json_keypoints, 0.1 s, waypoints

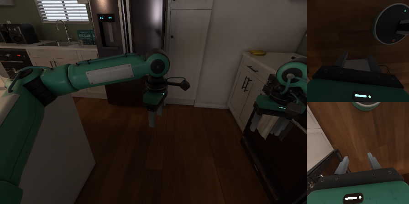R 610 -238 1002, 0 0 -100, 0 100 0, 62. L 542 139 1016, 0 0 -100, -100 9 0, 64. Base. Head 17 32. Camera 142 26 1344, 81 25 -53, 29 -96 0
{"right": {"points": [609.7, -238.2, 1121.7, 609.9, -279.1, 1001.7, 609.9, -197.5, 1001.6]}, "left": {"points": [542.6, 139.0, 1136.0, 500.6, 142.8, 1016.0, 584.4, 135.2, 1015.9]}, "base": [0.0, 0.0, 0.000], "head": [0.299, 0.550]}

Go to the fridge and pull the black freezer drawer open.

{"right": {"points": [609.7, -238.3, 1121.6, 610.0, -279.0, 1001.5, 609.9, -197.4, 1001.6]}, "left": {"points": [542.8, 138.8, 1135.7, 500.8, 142.7, 1015.7, 584.6, 135.1, 1015.7]}, "base": [41.1, -1.2, 0.047], "head": [0.294, 0.550]}
